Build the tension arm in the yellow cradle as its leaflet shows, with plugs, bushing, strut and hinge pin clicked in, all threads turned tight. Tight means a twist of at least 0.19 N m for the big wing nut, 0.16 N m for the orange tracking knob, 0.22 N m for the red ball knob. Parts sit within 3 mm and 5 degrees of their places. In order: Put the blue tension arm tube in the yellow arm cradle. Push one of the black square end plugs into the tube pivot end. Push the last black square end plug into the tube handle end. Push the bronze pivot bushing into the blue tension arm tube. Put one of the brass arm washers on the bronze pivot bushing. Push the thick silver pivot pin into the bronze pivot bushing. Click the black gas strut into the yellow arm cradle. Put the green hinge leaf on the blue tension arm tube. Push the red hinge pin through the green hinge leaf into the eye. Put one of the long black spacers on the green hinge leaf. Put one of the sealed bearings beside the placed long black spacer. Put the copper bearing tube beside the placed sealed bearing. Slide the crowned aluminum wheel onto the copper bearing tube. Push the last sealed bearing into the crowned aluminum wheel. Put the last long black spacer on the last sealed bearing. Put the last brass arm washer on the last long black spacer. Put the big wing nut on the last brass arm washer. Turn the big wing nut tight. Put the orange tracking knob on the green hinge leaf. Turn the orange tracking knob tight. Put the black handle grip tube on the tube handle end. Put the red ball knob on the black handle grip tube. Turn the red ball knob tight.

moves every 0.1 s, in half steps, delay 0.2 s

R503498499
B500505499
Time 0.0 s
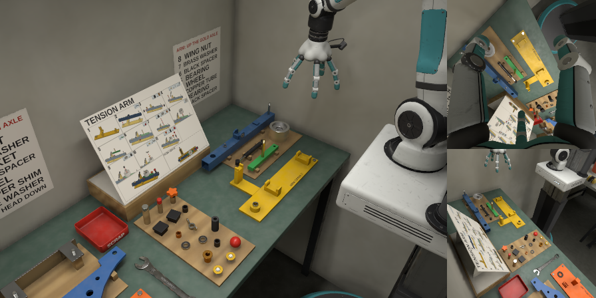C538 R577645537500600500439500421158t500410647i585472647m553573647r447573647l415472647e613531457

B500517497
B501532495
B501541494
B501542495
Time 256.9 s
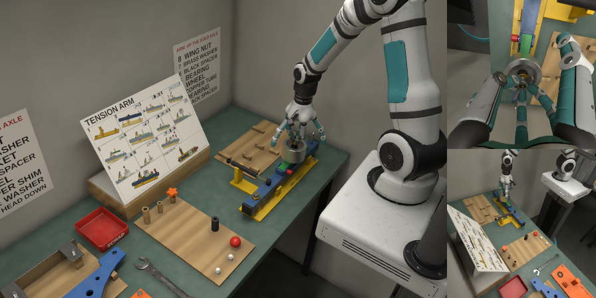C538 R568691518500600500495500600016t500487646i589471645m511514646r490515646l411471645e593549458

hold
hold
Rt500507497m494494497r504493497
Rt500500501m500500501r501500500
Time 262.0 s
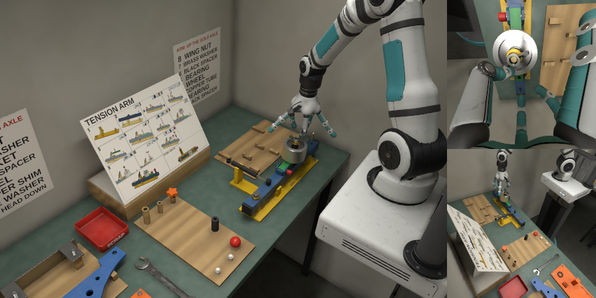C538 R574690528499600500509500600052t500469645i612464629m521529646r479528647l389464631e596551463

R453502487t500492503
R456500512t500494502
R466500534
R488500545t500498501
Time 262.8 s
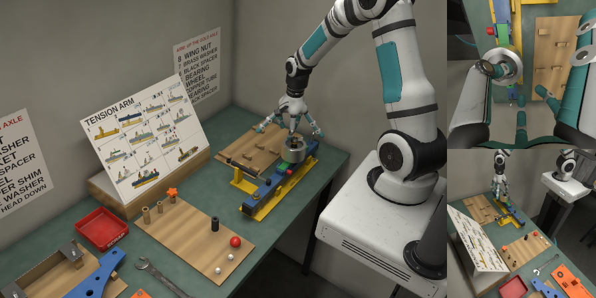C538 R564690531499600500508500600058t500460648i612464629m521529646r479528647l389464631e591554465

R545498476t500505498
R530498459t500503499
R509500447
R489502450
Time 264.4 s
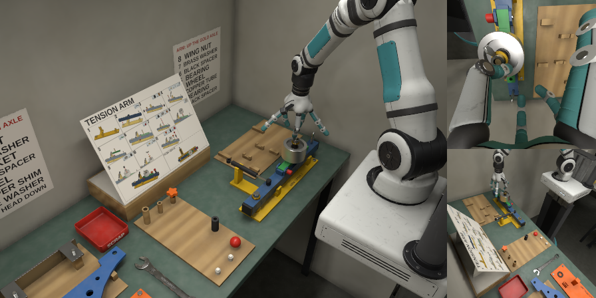C538 R570691533499600500509500600056t500462647i612464629m521529646r479528647l389464631e593554467

R503478499t500501500
R499472491501488498500
R496478479501464498500t500499501
R491486470500444500500t500498501
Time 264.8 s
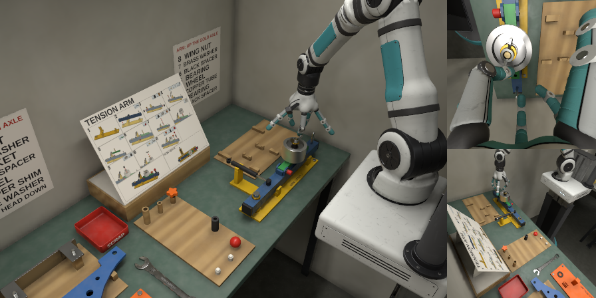C538 R573689533499600500509500600053t500467646i612464629m521529646r479528647l389464631e595553465

R488494462500432500500
R488496462500428500500
R491498466500434500500
R493498471500444500500
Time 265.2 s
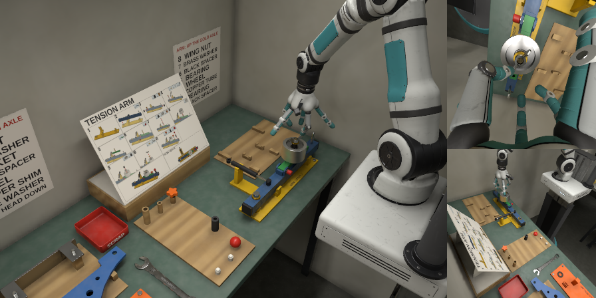C538 R571686527500600500470500595054t500466647i612464629m521529646r479528647l389464631e595550460

R495498476500454500500
R495498481500466500500
R497498488500476500500
R499498493498486499500
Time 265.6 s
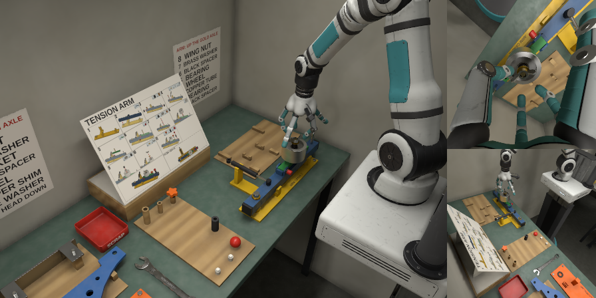C538 R569686520500600500432500573054t500465647i612464629m521529646r479528647l389464631e595548456

hold
hold
hold
hold
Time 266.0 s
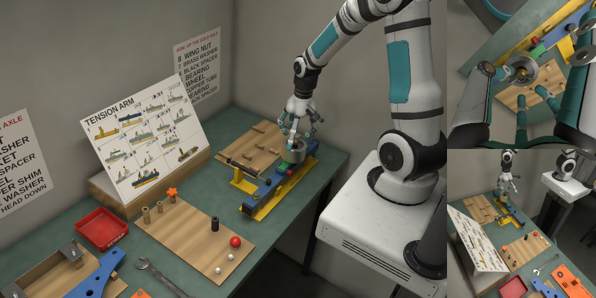C538 R568685519500600500423500564054t500465647i612464629m521529646r479528647l389464631e595548455

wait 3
R503500499502506501500t500504500m498497500r502497500l498499498
R503500499502512501500t500505500m497496500r503496500
R503502499500518500500t500505500r503496500
R503502499500524500500t500505500m497496500r503496500
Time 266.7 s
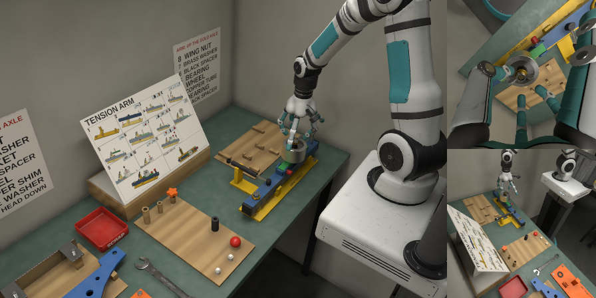C538 R568686519500600500425500566053t500466647i612464629m520528646r480528647l389464631e595548455

R503504499499528502500t500505500m497496500r503496500
R503506499499528502500t500505500m497496500r503496500
R503506499500526500500t500505500m497496500r503495500
R503506499500522500500t500505500m497496500r503495500
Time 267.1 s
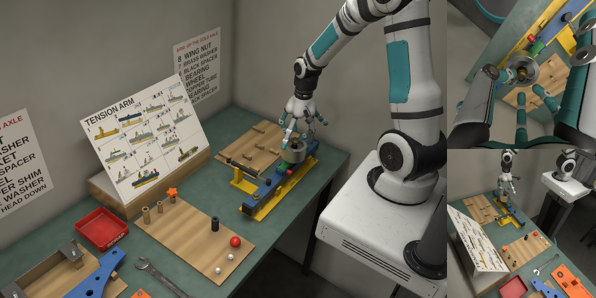C538 R568686519500600500438500578040t500473647i612464629m517523647r483523647l388464630e595548456

R502510496500514500500t500505500m497496500r503495500
R503514499502508501500t500505500m497496500r504495500
R503516499502504501500t500505500m497496500r504495500
R503514499500502500500t500505500m497496500r504495500
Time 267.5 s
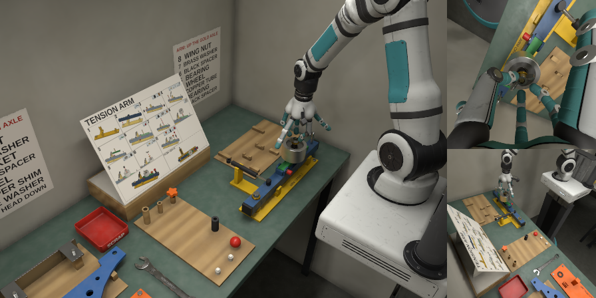C538 R568689519500600500451500587028t500479647i612464629m514519647r487518647l388464630e594549457

R501508498t500505500m497495500r504495500
R501502498500504500500t500501499m499499499r502498498
R501500498500518500500t500507495i499500501m497495496r505493495l501500500
R501500498500538500500t500513492i495501504m494491494r508489492l503501503
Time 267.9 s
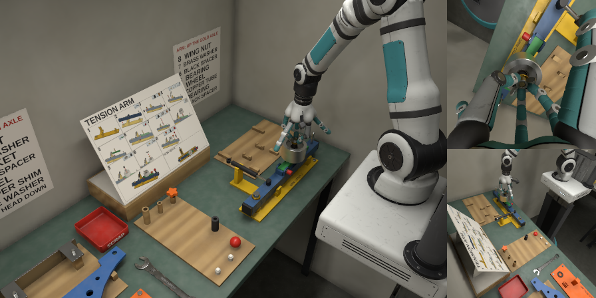C538 R568691519500600500453500588019t500484648i612464629m511515647r490514648l388464630e593550459

R501500498500562500500t500517490i494502505m491488492r510485490l506502505
R501498498500578500500i494502505m491490493r509485491l506502505
R501498498500586500500i494502505m490491493r508485491l506502505
R501498498500586500500i494502505r507485491l506502505
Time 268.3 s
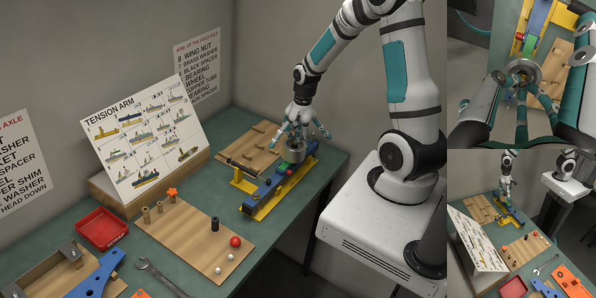C538 R568692519500600500480500598017t500485646i609465633m512513646r492514647l392465634e593550459

R500498500501578503500i494502504m489492493
R500498500501570503500t500513493i494502504m489494495r505486493
R500498500500566500500t500510494i494502504m490497496r503487494
R499498502500564500500t500512493i493502504m488496495r502485493
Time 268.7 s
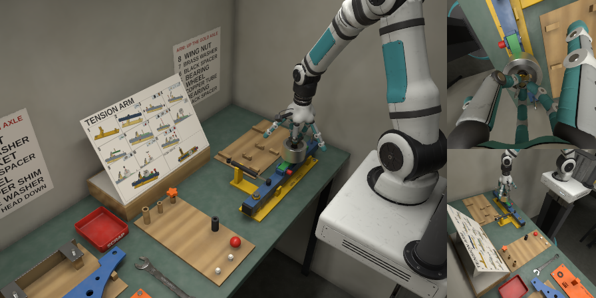C538 R568692519500600500542500591016t500486646i602467638m512512646r493514647l399467639e593550459

R501498503500566500500t500514492i493502504m487496494r503483491
R502500501500564500500t501516491m487495494r503481491
R501500498500552500500t501516491i495502502m489497495r503480490
R502498496500538500500t501515491r502479490
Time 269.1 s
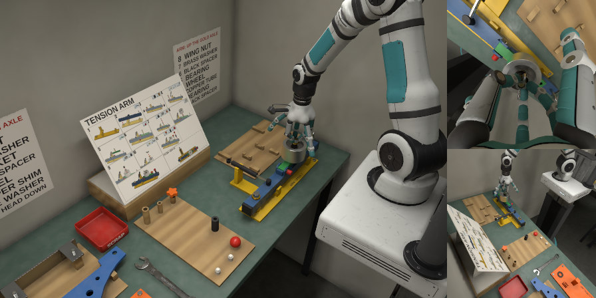C538 R568692519500600500580500559016t500485646i594469643m511510645r493516647l400467640e593550460

R502498496499520502500t501515491m489498496r500478490
R501500498
R501500498500502500500
Rt501515491m489499496r499477490
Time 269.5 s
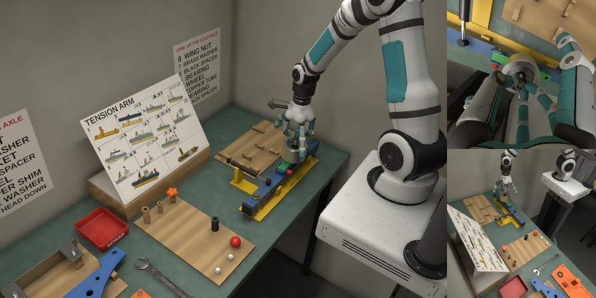C538 R568692519500600500594500534015t500486646i589471645m510510645r494517647l400467640e593550460

hold
Rt501515491r498476489
Rt501514491m491498496r500478489
Rt501502499m497507501r493486496l503501501
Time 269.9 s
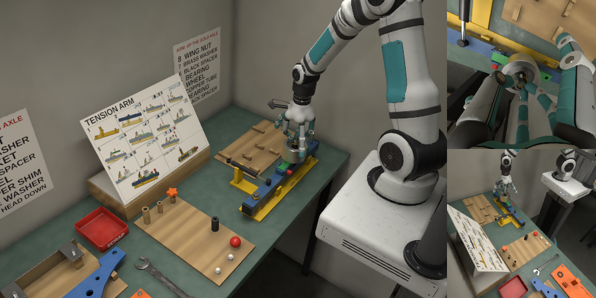C538 R568692519500600500594500534015t500486646i589471645m510510645r494517647l400467640e593550460

Rt501481506i499500501m511521508r481511505l507502504
Rt500447507i498501501m529545507r468537505l510503505
Rt500431500i497501501m536547502r458553500l511504504
Rt500450495m531540495r468542496l508503503
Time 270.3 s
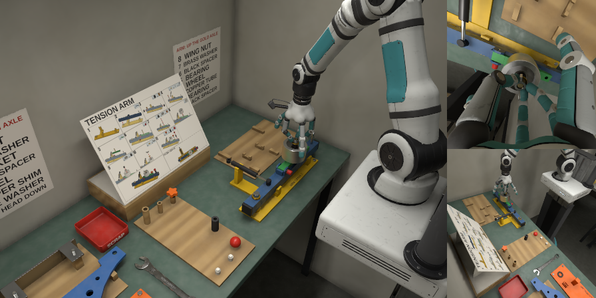C538 R568692520500600500594500534023t500482648i589471645m511518648r492517648l404469642e593550460

Rt500475494i499500501m519524493r481526493
Rt500491497
Rt500495498r496505498
Rm502502499
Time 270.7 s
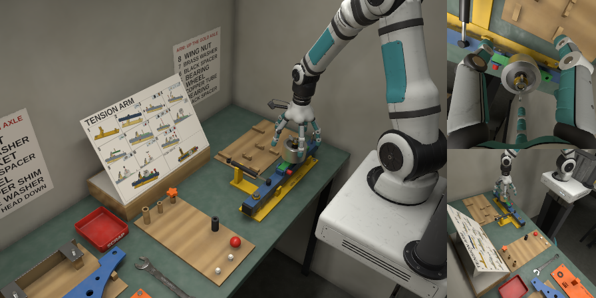C538 R568692519500600500594500534153t500415648i586472646m549568649r451568649l414472646e593550460

R503494499t500504500i498501500m500499500r500499500l502501501
R503480499t500508500i495502500m497496500r503496500l506502500
R499464497500498500500t500511500i492503500m495493500r505493500l509503500
R480448490502482501500t500510500i491503500m494492500r506492500l510503500
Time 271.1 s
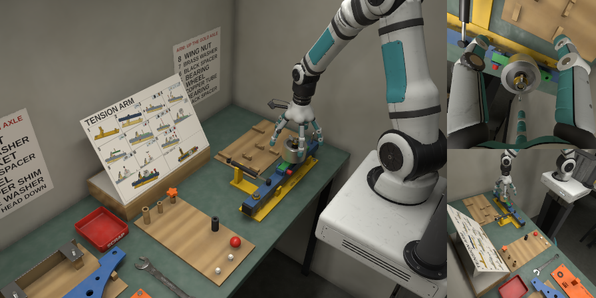C538 R568692519500600500594500534158t500411647i585472647m552572647r447573647l415472646e593550460

R456442481500462500500t500507500i490503500m494492500r506492500l509503500
R429460472500442500500t500505500i490503500m494492500r506492500l510503500
R410484466500426500500t500504499i490503499m494492499r506492499l510503499
R403500463500420500500t500505500i490503500m494492500r506492500l511503500
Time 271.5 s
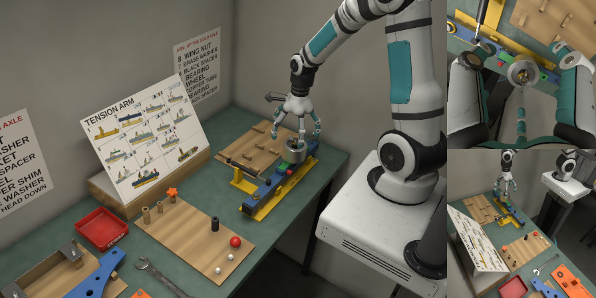C538 R563681517500600500588500547138t500424647i574476647m545562647r454563647l426476647e594547452

R403506463500420500500t500506500i490503500m494492500r506491500l510503500
R404516464499420502500t500507500i490503500m493491500r506491500l511503500
R408526466499422502500t500508500i489504500m493491500r507491500l511504500
R410532466499424502500t500508500i489504500m493491500r507491500l511504500
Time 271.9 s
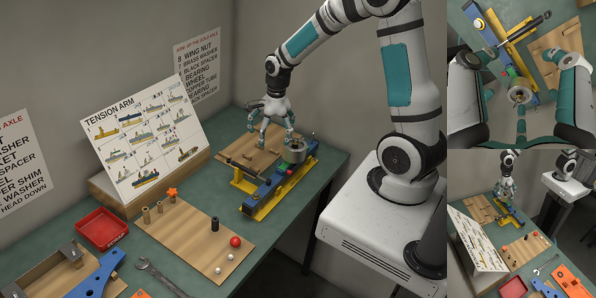C538 R542680510501600501547499588117t500431647i562480647m538553647r462553647l439480647e586548450

R408532466499424502500t500508500i489504500m494491500r507491500l511504500
R408532466499424502500t500508500i489503500m493491500r507490500l511504500
R408530466499422502500t500509500i489503500m493490500r507490500l511504500
R408530466499422502500t500510500i490503500m494491500r506491500l505501500
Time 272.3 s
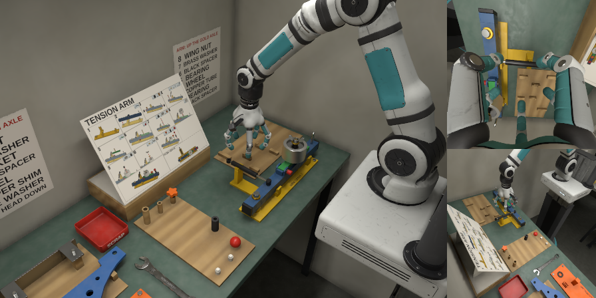C538 R521687502500600500489500599093t500441647i549484647m530542647r470542647l452485647e574553452

R411532465499424502500t500510500i495502500m497496500r503496500l505501500
R411532465499424502500t500510500i496501500m498497500r502497500l504501500
R410532466501424503500t500506500l503501500
R408532466501422503500t500506500
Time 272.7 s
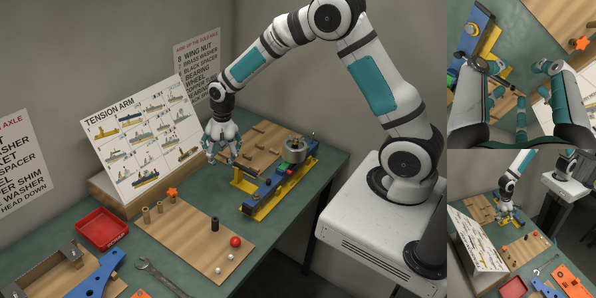C538 R499695495500600500435500576068t500453647i538488647m523532647r477532647l461487647e560562453

R410530466500422500500t500503499i496502499m497496499r503496499l504501499
R414528468500428500500t500509497i488504496m492490496r508490496l512504496
R421528471501432503500t500502500i501500500m500501500r500501500l499500500
R437528475501444503500l496499501
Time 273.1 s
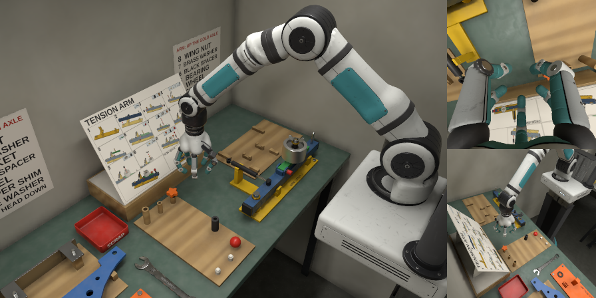C538 R478702487501600500403501525060t500461647i535488647m522530647r478530647l465488646e547573451

R451526482499458502500r496505502
R468520489499472502500
R483514493499484502500
R495506496499492502500m501500500
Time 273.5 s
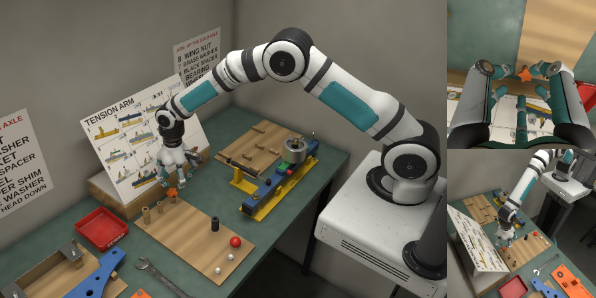C538 R463709482501600500402501482057t500463647i535489646m521530646r479530647l465489646e538585449

hold
hold
hold
hold
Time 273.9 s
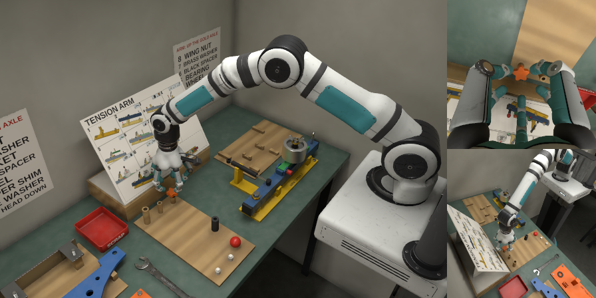C538 R460711480500600500403500474059t500463647i536488647m522530647r478530647l465489646e537587449

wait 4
R504496502
hold
hold
R504498502
hold
R502500501t500502500i498501500m499499500r501498500l501500500
R503512499t500505500i495502500m497496500r503496500l504501500
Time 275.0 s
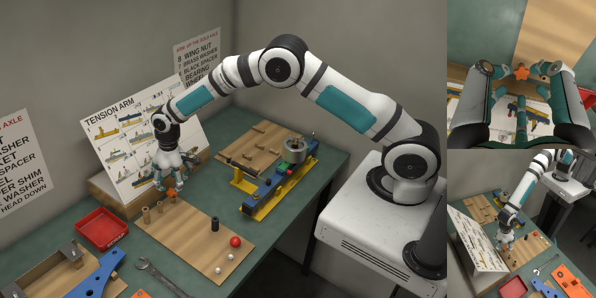C538 R461711481500600500403500475059t500463647i536488647m522530647r478530647l465489646e537587449

R504526500t500505500r503496500
R504536502t500505500i495501500m497496500r503496500l504501500
R504540502t500505500i495501500m497496500r503495500l504501500
R504532500t500505500i495501500m497496500r503495500l504501500
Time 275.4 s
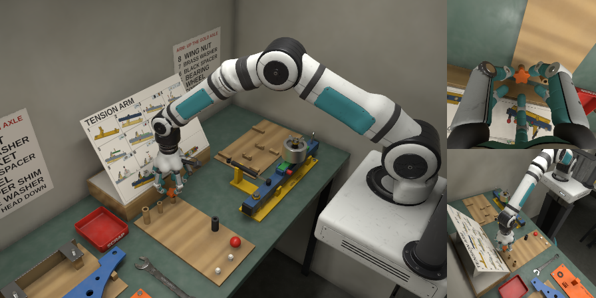C538 R461715481500600500403500475050t500468647i532490647m520527647r481526647l468489646e536589450

R503518499502500501500t500505500i495502500m497496500r503495500l504502500
R502506501t500505500i495502500m497496500r504495500l504502500
Rt500505500i495502500m497496500r504496500l504502500
Rt500505500i495502500m497496500r504495500l504501500
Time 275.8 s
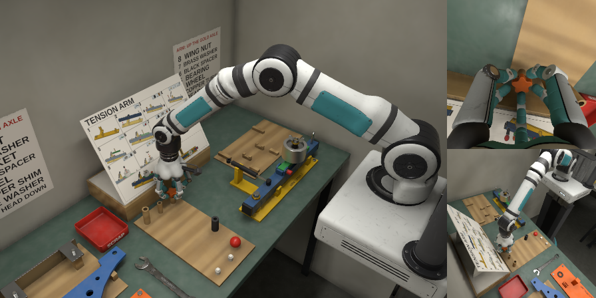C538 R461721481500600500403500475038t500474647i526491647m516522647r484521647l472491646e534594450

Rt500503500i495502500m497496500r501499499l504501500
Rt500500499i500500499m499499499l504501500
Ri500500499m500500499l504501500
Rl505501500
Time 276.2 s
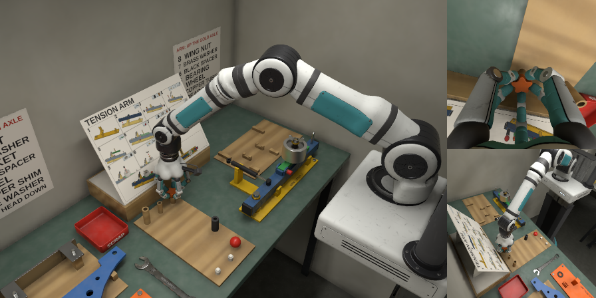C538 R461721481500600500403500475032t500477647i523493648m514520648r486519648l477492646e534594450

Rt500506498i492503497m495493497r504494497l505502498
Rt500514494i481506490m488484491r511485491l515505491
Rt500516492i477507487m486481488r513482488l519506488
Rm487481488r513482488l519506488
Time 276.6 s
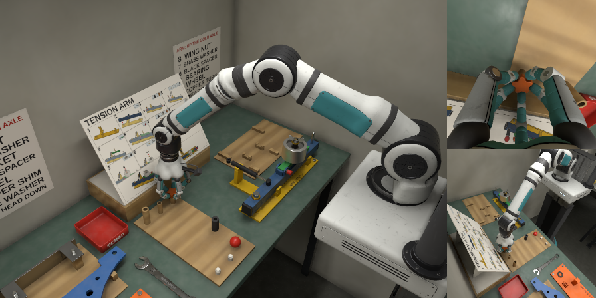C538 R461722481500600500403500475030t500478646i522493647m514519647r486518647l479493647e534594450

Rt500515492
Ri478507487m487481487r514482487l520507488
Rt500516492i477507487m486480487
R503496499i476508486m486480486r515481486l521507487
R503482499t500517491m485479486
R502466501i475508485m485479485r515480486l522507486
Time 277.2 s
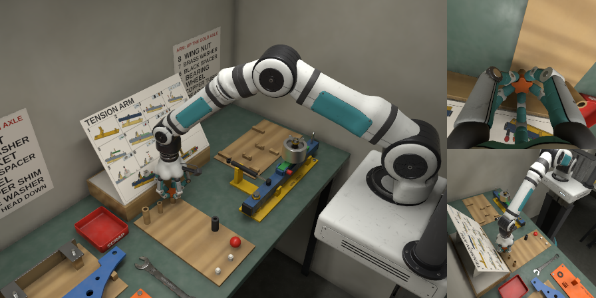C538 R461722481500600500403500475028t500479646i521493646m513518646r487518646l480493646e534594450

R504454502m485478485r516480485
R510450502500498500500t500518490i474508484m485478484l523508485
R529450512500496500500m484477484r516479484
R553452524500492500500m484477483l524508484
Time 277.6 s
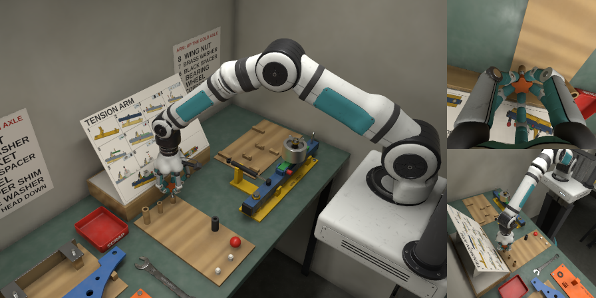C538 R461714481500600501403500474028t500479646i521493646m513518646r487518646l480493646e536590450

R573456533498490499500t500519489i473509483r517478483
R586460538498488499500m483476482l525508483
R591464541501488498500t500520489i472509482r518477482l526509483
R591466541501488498500
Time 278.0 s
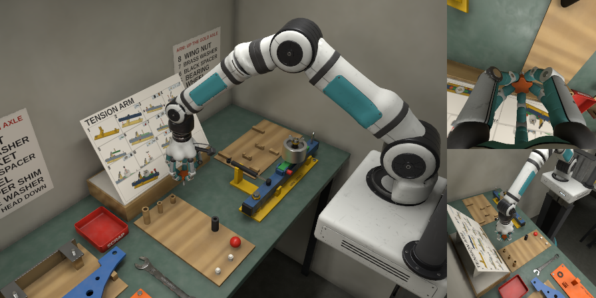C538 R473704487499600500405500468028t500479646i521493646m513518646r487518646l480494646e543578451

R591466541500488500500
R591466541500488500500
R592466539501488498500
R592466539501488498500
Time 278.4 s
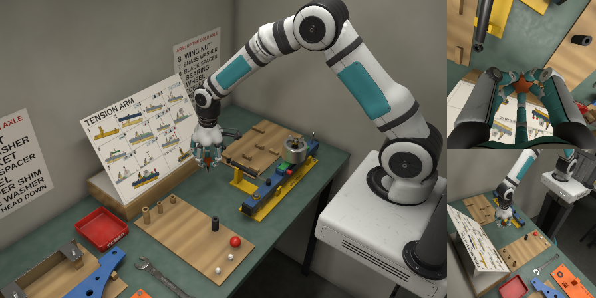C538 R493697496499600500409499459028t500479646i521493646m513518646r487518646l480494646e555567454

R591466541501488498500
R591466542500486500500
R590466540498486499500
R590464540499488497500
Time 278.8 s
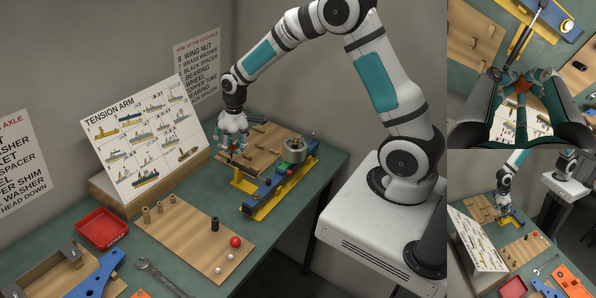C538 R513690504499600501413500451028t500479646i521493646m513518646r487518646l480494646e568558455

R591466541501488498500
R592466539501488498500
R591466541501488498500
R590466540500488500500
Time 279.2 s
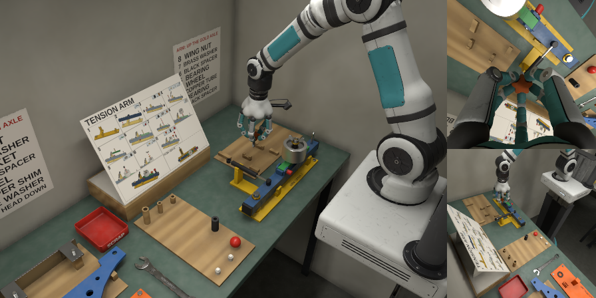C538 R533683513499600500418500442028t500479646i521493646m513518646r487518646l480494646e579552455

R590466540500488500500
R590470540501488498500
R591486541501488498500
R592506539501488498500
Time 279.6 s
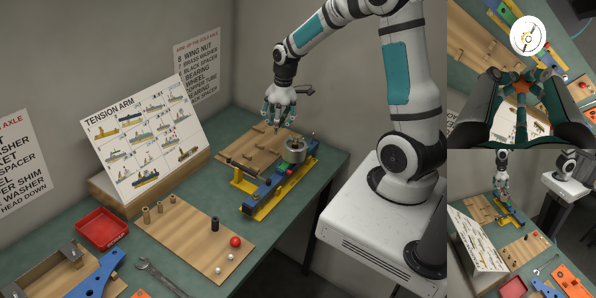C538 R553675522499600500424499435028t500479646i521493646m513518646r487518646l480494646e590548454

R586528538501488498500
R577548534501488498500
R559564525500492500500
R542572518500494500500
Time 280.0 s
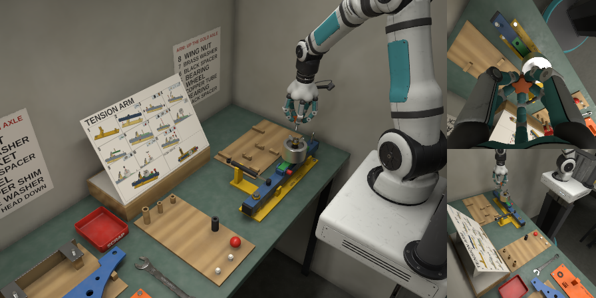C538 R572679531500600500431500428028t500479646i521493646m513518646r487518646l480494646e596548457

R529566512i472510482m483475481l526508482
R523552507503498499500
R516534503503498499500
R511522500
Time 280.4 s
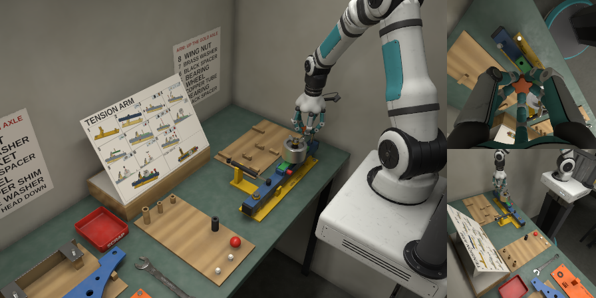C538 R581694535500600499434499425028t500479646i521493646m513518646r487518646l480494645e597555468

R506510500
hold
hold
hold
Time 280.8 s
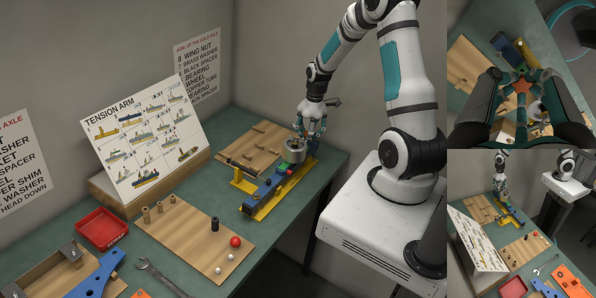C538 R583698536500600500434500425028t500479646i521494646m513518646r487518646l480494645e598557472

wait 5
R500498496
hold
hold
hold
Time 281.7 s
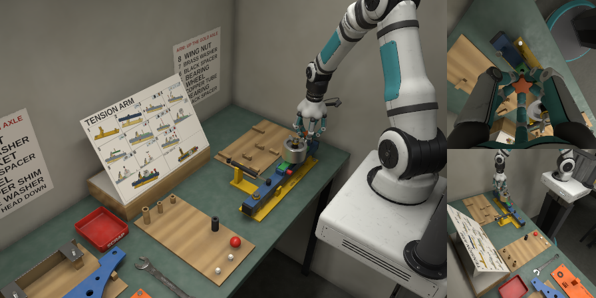C538 R583698536500600500434500425028t500479646i521494646m513518646r487518646l480494645e597557472

R502504496
R502510496501500498500
R502510496
R502508496501500498500
R502508496
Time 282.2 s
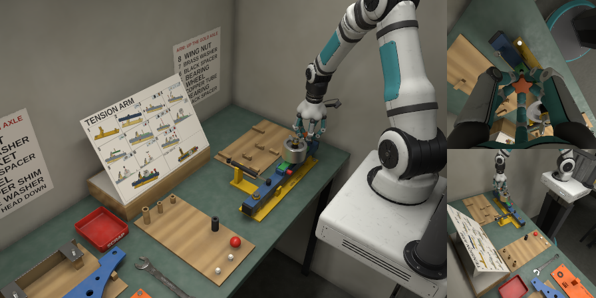C538 R582700535501600500434501425028t500479646i521494646m513518646r487518646l480494645e597558473

R501508498
hold
hold
hold
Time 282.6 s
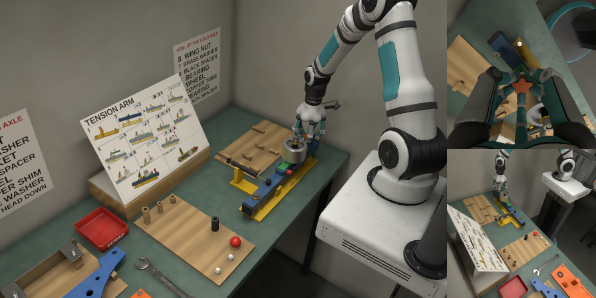C538 R582701535501600501434502425028t500479646i521493646m513518646r487518646l480494645e597559474

R501498498
R502492496t501519489r519478483l525509483
R503488499
R503486499
R501488498
